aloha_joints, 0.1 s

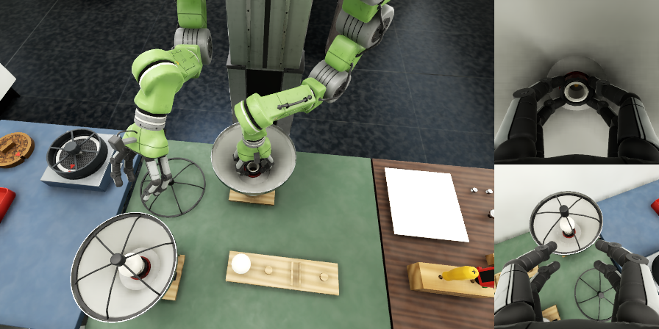R joints -4 -53 79 99 131 103 -101, 479 -245 340, 62 -25 -75, -38 -93 0, 57, tips 18 -37 146, 18 36 147, -18 36 147, -18 -36 147. L joints -42 -27 42 99 118 150 88, 302 0 157, 0 0 -100, -31 95 0, 32, tips 19 23 145, 18 -25 146, -18 -24 146, -18 24 146. Torso joints 815. Base. Camera 697 40 890, -48 -7 -88, -12 99 -2
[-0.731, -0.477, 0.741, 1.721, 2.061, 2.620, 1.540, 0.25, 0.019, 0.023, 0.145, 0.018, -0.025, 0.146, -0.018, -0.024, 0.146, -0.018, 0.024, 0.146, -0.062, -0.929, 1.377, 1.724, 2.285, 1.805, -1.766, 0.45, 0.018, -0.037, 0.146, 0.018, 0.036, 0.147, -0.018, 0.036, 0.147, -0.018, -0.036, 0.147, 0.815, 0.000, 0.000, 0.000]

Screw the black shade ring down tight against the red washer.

[-0.731, -0.530, 0.832, 1.659, 2.106, 2.567, 1.103, 0.13, 0.018, -0.012, 0.127, 0.018, 0.025, 0.115, -0.018, 0.025, 0.116, -0.018, -0.025, 0.115, -0.062, -0.930, 1.376, 1.726, 2.285, 1.804, -1.766, 0.46, 0.018, -0.038, 0.146, 0.018, 0.037, 0.147, -0.018, 0.037, 0.147, -0.018, -0.037, 0.147, 0.815, 0.000, 0.000, 0.000]
